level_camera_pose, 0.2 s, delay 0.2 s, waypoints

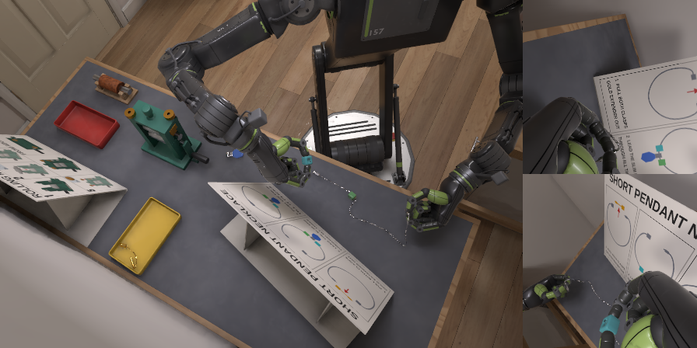R 11 755 374, 79 52 33, 6 47 -88, 6, tips 18 32 106, 18 61 108, 7 45 63, -10 43 56, -22 41 51. L 219 899 299, -100 0 -5, -4 -60 80, 0, tips 17 -39 106, 19 -51 108, 7 -45 63, -10 -42 56, -22 -42 51. Base. Camera 1871, -11 90 42, 99 12 0
R503689344579552533506547412006t500500500i500500500m500500500r500500500l500500500 L555725325400500495496440580000t500500500i500500500m500500500r500500500l500500500 B500500500

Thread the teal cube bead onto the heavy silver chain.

R523704341593531521503551414000t500504498i501493496 L555725325400500495496439579000t503481487i505519485l501501501 B501500500
